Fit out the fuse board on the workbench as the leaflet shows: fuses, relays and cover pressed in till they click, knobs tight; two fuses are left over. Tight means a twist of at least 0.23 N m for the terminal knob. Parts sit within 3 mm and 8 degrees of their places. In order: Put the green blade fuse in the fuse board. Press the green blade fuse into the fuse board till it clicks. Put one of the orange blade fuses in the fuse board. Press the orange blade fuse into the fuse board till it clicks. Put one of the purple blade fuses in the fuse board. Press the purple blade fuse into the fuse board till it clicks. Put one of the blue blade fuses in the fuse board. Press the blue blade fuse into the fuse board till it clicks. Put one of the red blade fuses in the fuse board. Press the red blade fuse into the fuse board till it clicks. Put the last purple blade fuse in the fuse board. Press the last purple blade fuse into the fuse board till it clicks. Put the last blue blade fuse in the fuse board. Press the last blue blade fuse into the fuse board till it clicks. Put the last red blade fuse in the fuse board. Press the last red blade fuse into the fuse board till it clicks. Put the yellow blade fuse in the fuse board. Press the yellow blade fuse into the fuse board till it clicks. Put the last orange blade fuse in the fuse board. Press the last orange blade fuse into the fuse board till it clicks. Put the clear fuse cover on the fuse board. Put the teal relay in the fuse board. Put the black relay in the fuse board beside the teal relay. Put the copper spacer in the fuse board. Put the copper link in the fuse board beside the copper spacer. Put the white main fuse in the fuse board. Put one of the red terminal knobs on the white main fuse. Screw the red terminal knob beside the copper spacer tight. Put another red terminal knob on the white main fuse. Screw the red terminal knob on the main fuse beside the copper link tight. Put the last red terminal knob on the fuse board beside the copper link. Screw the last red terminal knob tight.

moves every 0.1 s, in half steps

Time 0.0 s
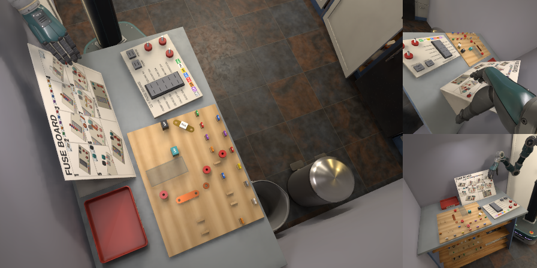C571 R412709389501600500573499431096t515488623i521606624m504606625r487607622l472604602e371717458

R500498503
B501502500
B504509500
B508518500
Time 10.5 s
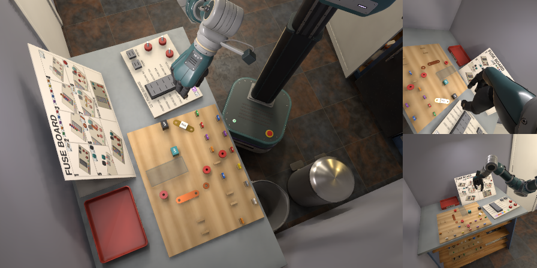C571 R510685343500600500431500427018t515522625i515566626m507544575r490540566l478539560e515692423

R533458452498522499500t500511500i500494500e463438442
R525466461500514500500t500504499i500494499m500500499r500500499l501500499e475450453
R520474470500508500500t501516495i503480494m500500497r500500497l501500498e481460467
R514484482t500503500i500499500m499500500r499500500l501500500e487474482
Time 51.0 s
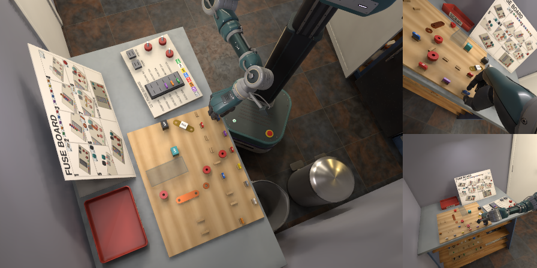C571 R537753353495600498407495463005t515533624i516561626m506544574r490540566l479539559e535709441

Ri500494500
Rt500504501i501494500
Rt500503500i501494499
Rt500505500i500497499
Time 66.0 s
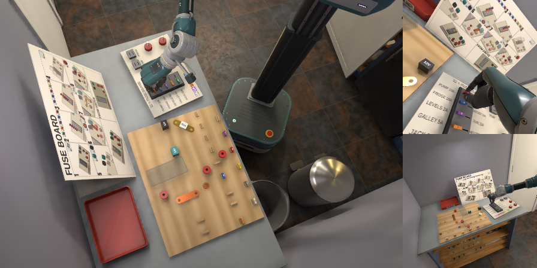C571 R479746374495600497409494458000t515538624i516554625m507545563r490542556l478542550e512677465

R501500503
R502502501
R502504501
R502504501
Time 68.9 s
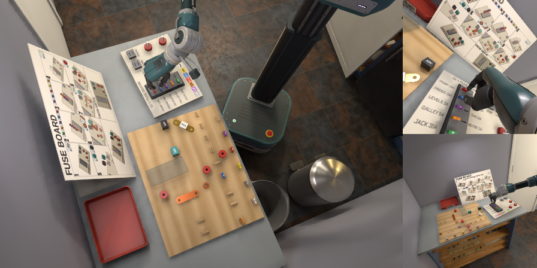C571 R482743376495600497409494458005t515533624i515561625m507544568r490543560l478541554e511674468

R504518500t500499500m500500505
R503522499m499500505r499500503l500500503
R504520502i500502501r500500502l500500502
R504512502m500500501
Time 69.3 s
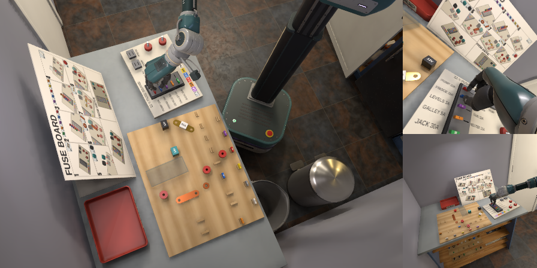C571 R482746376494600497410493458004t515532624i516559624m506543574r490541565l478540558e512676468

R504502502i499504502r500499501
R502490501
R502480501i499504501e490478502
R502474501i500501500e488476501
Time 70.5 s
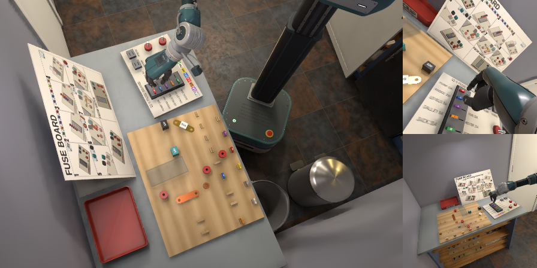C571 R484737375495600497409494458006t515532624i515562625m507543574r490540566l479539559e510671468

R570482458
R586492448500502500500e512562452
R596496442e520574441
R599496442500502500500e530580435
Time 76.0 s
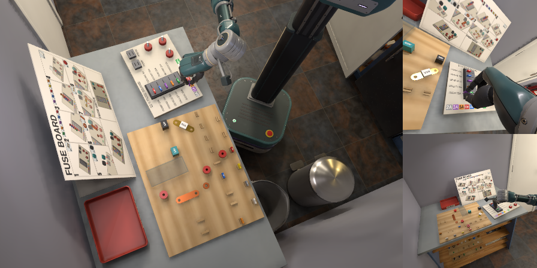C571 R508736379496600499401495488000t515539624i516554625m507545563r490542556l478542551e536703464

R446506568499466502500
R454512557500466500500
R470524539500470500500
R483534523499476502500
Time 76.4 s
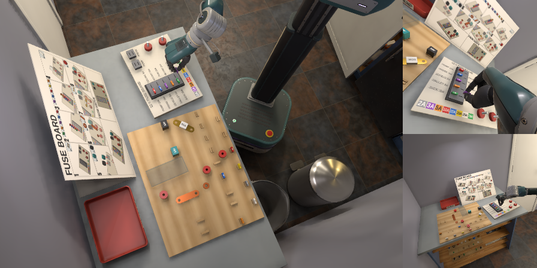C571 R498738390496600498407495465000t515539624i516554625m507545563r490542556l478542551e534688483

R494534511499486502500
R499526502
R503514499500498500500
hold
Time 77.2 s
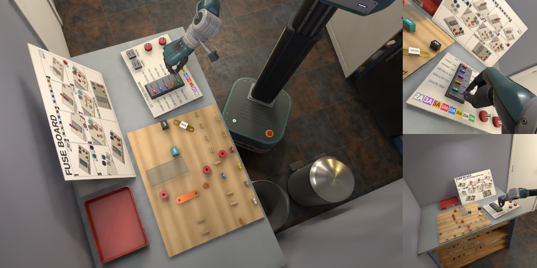C571 R497744392496600497409495458000t515539624i516554625m507545563r490543556l478542551e536687485

R500512491
R502508492
hold
hold
R502500501
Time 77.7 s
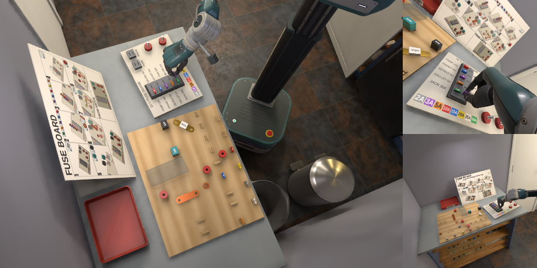C571 R497746391496600497409495458000t515539624i516554625m507545563r490543556l478542551e536688484

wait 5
R501500498
hold
hold
hold
R503502499
R503504499
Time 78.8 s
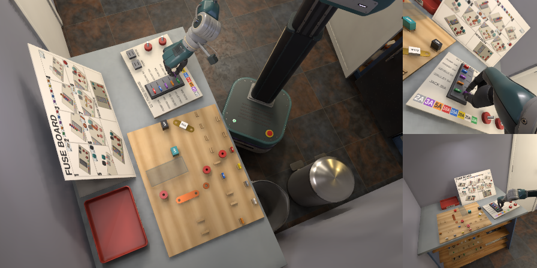C571 R496746391496600497409495458000t515539624i516554625m507545563r490543556l478542551e536688484

R503506499
hold
R503504499
hold
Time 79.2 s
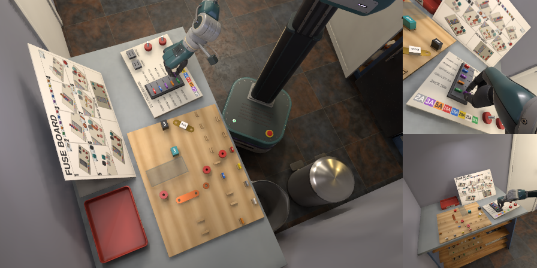C571 R497747391496600497409495459000t515539624i516554625m507545563r490543556l478542551e536689484

hold
hold
R500504500t502513495i502487495m500500501r500500501l501500501
R500508500t503519493i504482492
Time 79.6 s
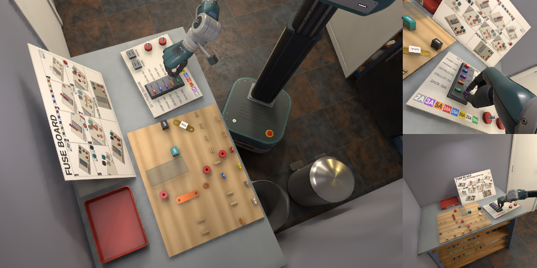C571 R496747391496600497409495459000t515539624i516554625m507545563r490543556l478542551e536689484

R502512501
R503514499i504481492m500500499r500500499
R503512499
hold
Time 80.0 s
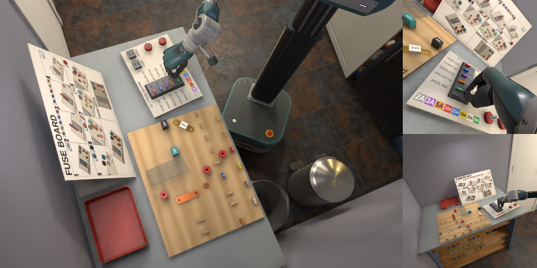C571 R496748391495600497409495458000t515540624i516554625m507545563r490543556l478542551e536689484

R503502499e495496502
R503498499e493494501
R501498498
hold
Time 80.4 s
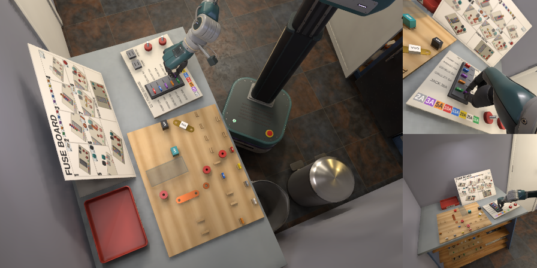C571 R496748391496600497409495459000t515539624i516554625m507545563r490543556l478542551e536689484

hold
R503498499t502514495i503486494
R503496499t501505498i501495498
Rt500499500i500501500
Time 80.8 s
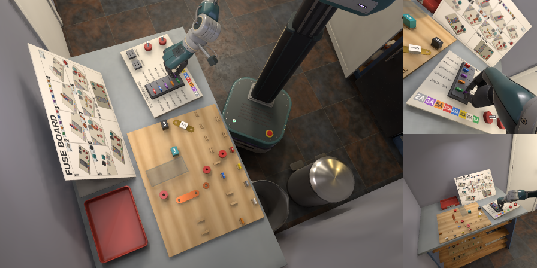C571 R497748391496600497409495459000t515539624i517555625m507545563r490543556l478542551e536689484

R501494498t500499500i499501500
Rt500499500i499502500
R503494499t500498500i499502500
R503486499t500495500i499505500m500500502r500499501l500499501
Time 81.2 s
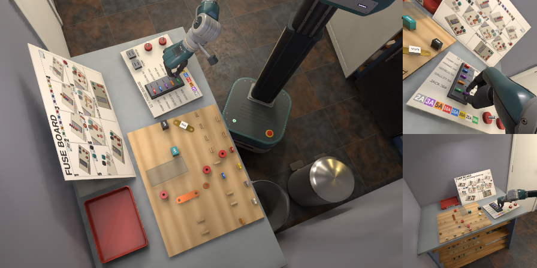C571 R497747391496600497409495459000t515536624i516557625m507545563r490543556l478542551e535688484

R504480500i499505500r500500503l500500503
R516484508m500499507r500499504l500498505
R526492514m500499504r500497504l500499503
R522500509i500501500m500498505r500498504l501498504
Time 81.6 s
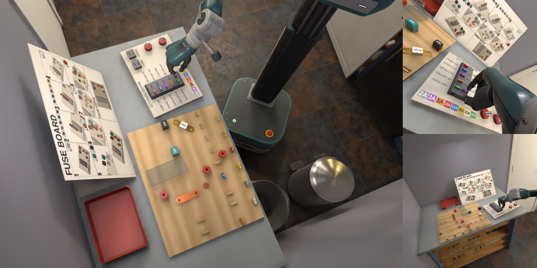C571 R500744392496600497409495458006t515532624i515562626m507544568r490540561l478540556e537687486

R510508503m500498504r500498504
R503518499r500500502l501499503
R501522498m499500502r500500502
R503516499r500500502
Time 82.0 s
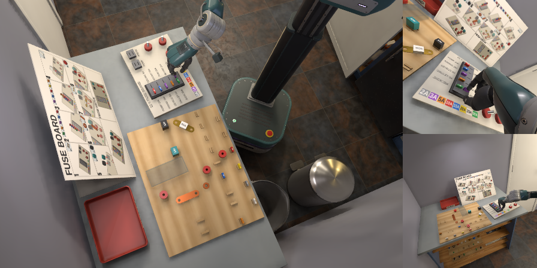C571 R500746392495600496409494458005t515532624i515562625m506542572r490540565l479539559e538688486

Rm500501501r500500502
R504504502m500501501
R504492502m500501501e489488503
R503482499m500501501
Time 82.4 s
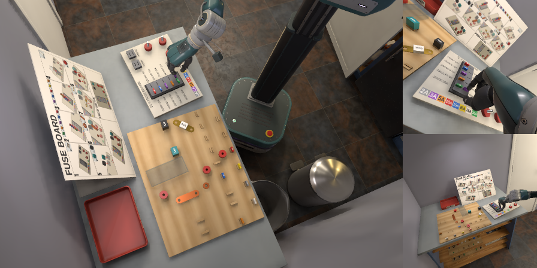C571 R500745393495600497409494458006t515532624i515562625m506543573r490540566l479539559e538688486

R503474499m500501501
R503482499
hold
hold
hold
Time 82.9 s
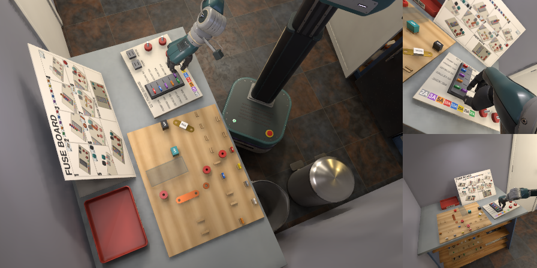C571 R500742392496600497409495458006t515532624i516562625m506544574r490540566l479539559e537686487

R503484499
R506470494
R515466472
R525472445e469522452
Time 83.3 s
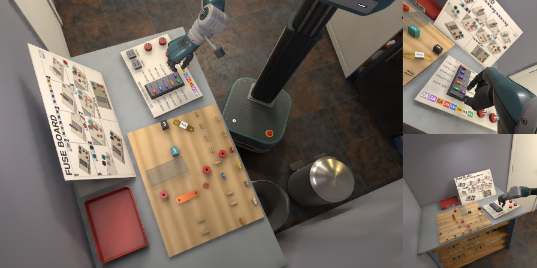C571 R501737390496600497409495458006t515532624i516562625m506544574r490540566l479539559e535687485

R536484419502502501500e465540425
R544494404e473556402
R549498395e487564389
R550498393e500562385
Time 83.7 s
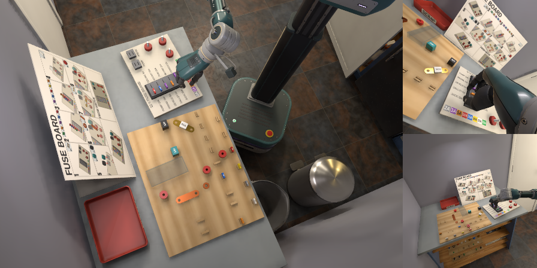C571 R510735372495600498409495459006t515532624i516562625m506544574r490540566l479539559e530698465

R550498393e510556383
R552496394497502501500e517550382
R552496394e524540382
R551496396
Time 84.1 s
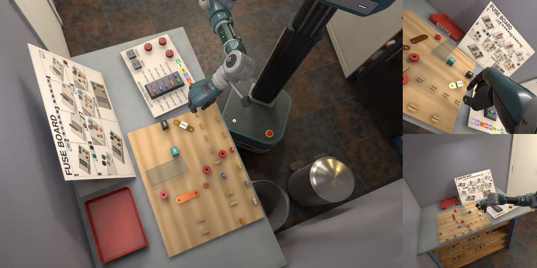C571 R520735349495600498408494461006t515532624i516562625m506544574r490540566l479539559e533709439

R551498396500500500500
R550498397
R551496396
R550496397
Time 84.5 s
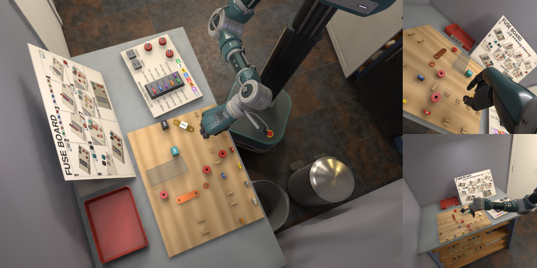C571 R530736326495600498408495461006t515532624i516562625m506544574r490540566l479539559e542712415

R550498397499502502500
R548502401e539482405
R543516414
R533534434
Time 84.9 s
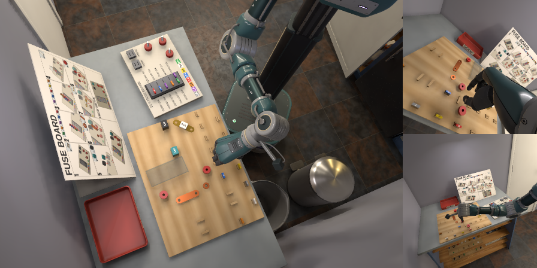C571 R539737305495600499408495462006t515532624i516562625m506544574r490540566l479539559e550709396

R520548463
R509552487
R503544499
R502532501
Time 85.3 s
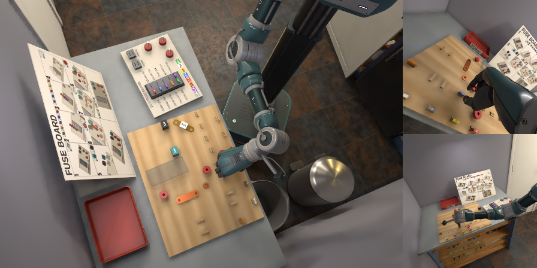C571 R542747300495600499408495462006t515532624i516562625m506544574r490540566l479539559e555709393

R504516502
hold
hold
hold
hold
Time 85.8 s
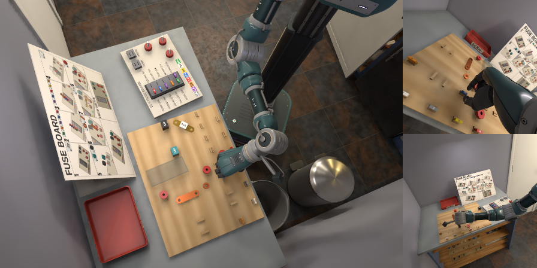C571 R542750300495600498408495462006t515532624i516562625m506544574r490540566l479539559e555709393

hold
hold
R501498503
hold
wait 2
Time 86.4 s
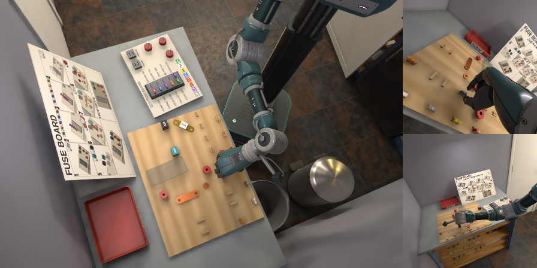C571 R542750301495600498408495462006t515532624i516562625m506544574r490540566l479539559e555709393

R500508500500502500500
R498518499
R498520499
R498516499
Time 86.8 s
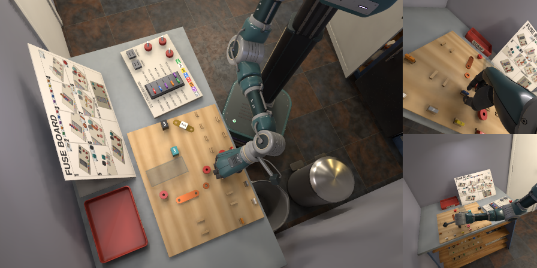C571 R541753300495600498407495463006t515532624i516562625m506544574r490540566l479539559e555709393

R500508500
hold
hold
Rt500505500i500495500
hold
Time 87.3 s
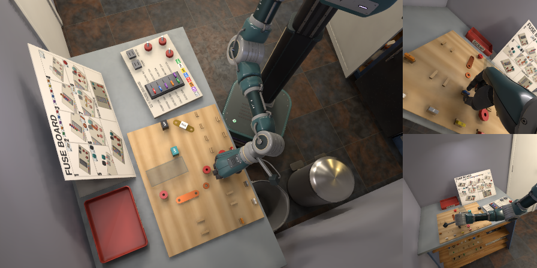C571 R541754300495600498407495463003t515534624i516560626m506544574r490540566l479539559e555710393

Rt500505500i500494500
Rt500505500i501494500
Rt500505500i501494500
Rt500501499i500497499
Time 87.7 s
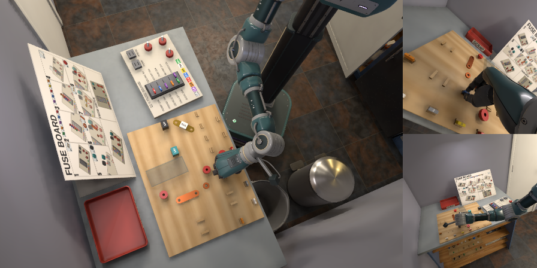C571 R541754300495600498407495463000t515538625i516555627m506544574r490540566l479539559e555710393

Rt501505498i501494497m500500499r500501499
Rt501509497i502490496m500500497r500500497l500500498
R504492502t501511497i501493497l501500497
R505480503i501495497m500500497r500500497
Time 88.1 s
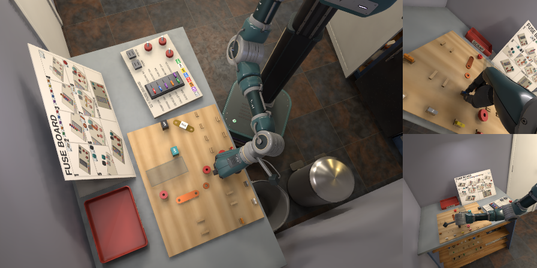C571 R541753300495600498407495463000t515537625i516552626m506544571r490540563l479539557e555709393

R504460502t501510496m500500497r500500497l501501497
R503442504t501510497i501493497m500500497r500500497e485490494
R492432519e475494505
R479432543t501507498m500500497r500500497l500500498e466500525
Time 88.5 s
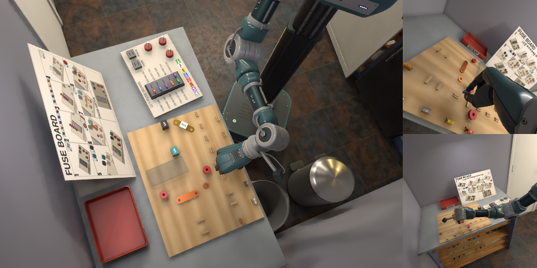C571 R540741302495600498407494463000t515539624i516555626m506544568r490540560l479540554e553708393

R465448570
R456472587500498500500i502490496m500500497l500500498
R449494595m500500497r500501498l500501498
R447500599
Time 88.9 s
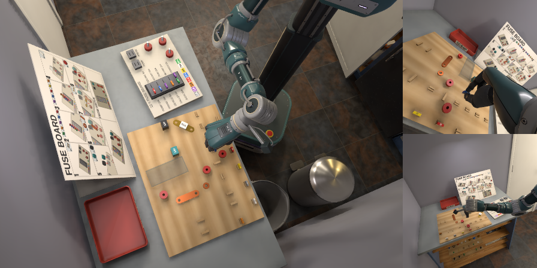C571 R529735321495600497408494462000t515539624i517554625m506544564r490540557l479540552e544711408

R448502597
R448502597502498501500t502508497i501492497m500501499r499502499l500501499e454492600
R448502597e455484603
R448500597e460476605
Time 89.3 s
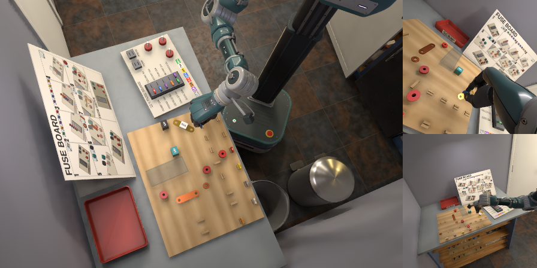C571 R518735341494600498408494461000t515539624i516555626m507545563r490542556l478541551e535710429

R448500597501500498500
R448500597
R448502597
R450502598502498501500
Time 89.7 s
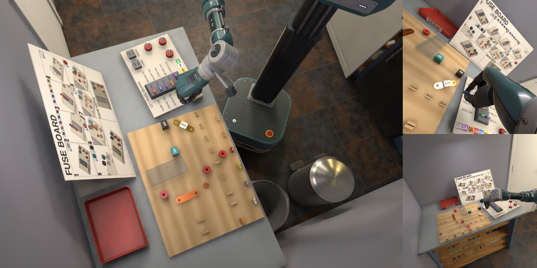C571 R506735362495600498408495460000t515539624i516555625m507545563r490542556l478541551e529702452

R450500598
R449500595
R452502590
R460508580
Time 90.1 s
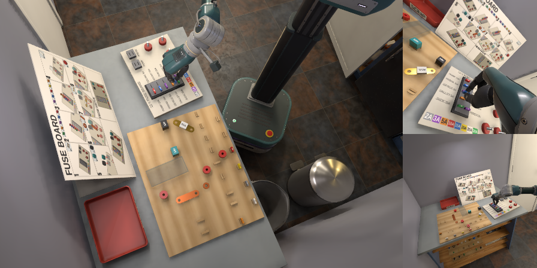C571 R496736381495600498409494459000t515539624i516555625m507545563r490542556l478541551e528691474

R469518563
R481532540500498500500
R490538519e511494517
R497532505e504502505
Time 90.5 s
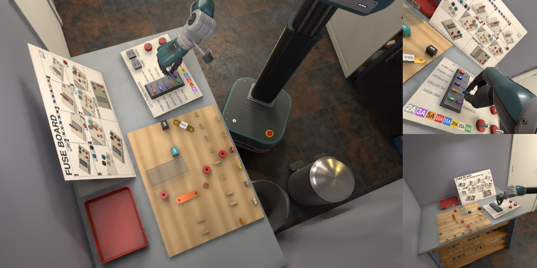C571 R492742389495600497409495458000t515539624i516555625m507545563r490542556l478541551e532687482

R502522501e503504499
hold
R503502499
hold
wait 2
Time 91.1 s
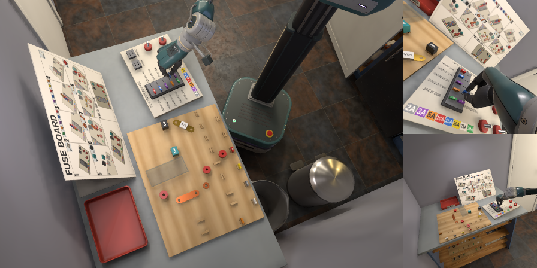C571 R492744389495600498409495458000t515539624i516555625m507545563r490542556l478541551e532687482

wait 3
R499504497
R497510496
hold
hold
